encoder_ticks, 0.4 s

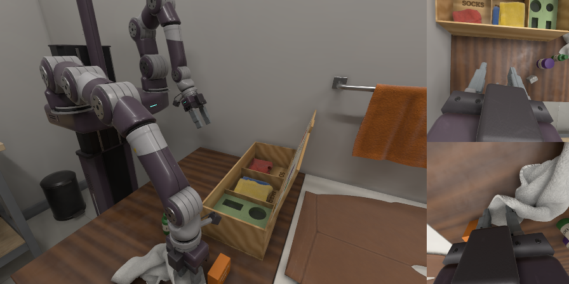R joints 10 96 -9 53 1 40 87, 574 -278 17, 0 1 -100, -99 13 0, 34. L joints -6 -19 65 123 2 -20 -2, 344 160 252, 50 -5 -86, -10 -99 -1, 49. Torso joints 846. Base. Camera 793 -530 532, -46 79 -41, 87 50 -1
2162,3144,1940,2649,2054,2504,3041,34,1976,1834,2784,3453,2068,1821,2030,49,846,0,0,2048

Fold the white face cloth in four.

2162,3145,1942,2650,2056,2495,3039,24,1976,1835,2784,3452,2069,1822,2030,49,846,0,0,2048
